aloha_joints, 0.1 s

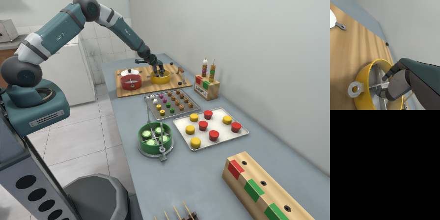R joints -3 53 84 1 -16, 750 45 890, 11 -16 -98, 96 27 7, 14, tips 15 26 124, 15 67 125, 6 43 74. Torso joints 665. Base. Camera 38 -767 1382, 55 60 -58, 73 -69 -2
[-0.058, 0.923, 1.470, 0.014, -0.274, 0.14, 0.015, 0.026, 0.124, 0.015, 0.067, 0.125, 0.006, 0.043, 0.074, 0.665, 0.000, 0.000, 0.000]

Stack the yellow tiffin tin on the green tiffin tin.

[-0.058, 0.937, 1.467, 0.000, -0.274, 0.14, 0.016, 0.026, 0.124, 0.015, 0.067, 0.125, 0.006, 0.044, 0.074, 0.665, 0.000, 0.000, 0.000]
